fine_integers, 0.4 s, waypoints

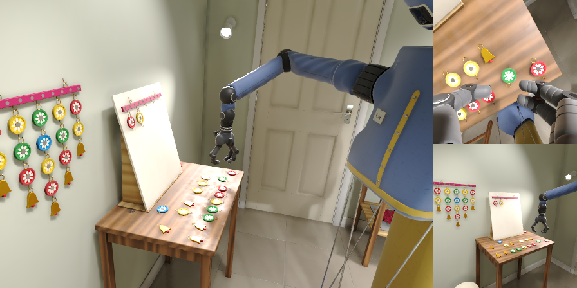R 602 -557 105, 3 0 -100, -83 -56 -2, 47, tips 0 -35 158, 15 34 160, -15 34 161. Base. Camera 771 805 720, -9 -93 -35, -100 7 6
60244,-55748,10484,-27656,14675,-409,4717,0,-3545,15839,1517,3435,15994,-1517,3408,16057,0,0,0

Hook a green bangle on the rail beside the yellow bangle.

59297,-56496,4537,-28183,13764,37,4734,0,-3564,15841,1517,3443,15984,-1517,3371,16021,0,5,-1
